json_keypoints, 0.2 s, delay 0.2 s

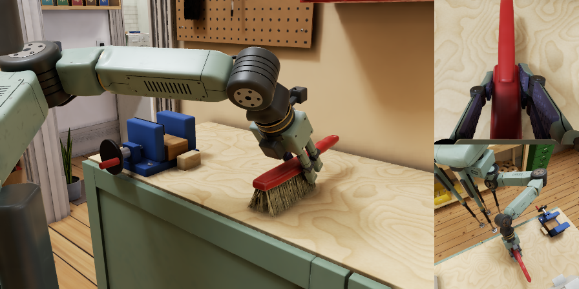R 580 -467 47, 47 -46 -75, -70 -71 0, 35. Camera -105 -267 325, 95 -6 -32, -6 -100 -1
{"arm": {"points": [523.0, -411.5, 136.7, 598.9, -447.5, 46.7, 560.6, -486.4, 46.5]}}

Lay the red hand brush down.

{"arm": {"points": [523.0, -411.5, 135.4, 604.4, -440.9, 44.8, 553.9, -492.0, 44.6]}}
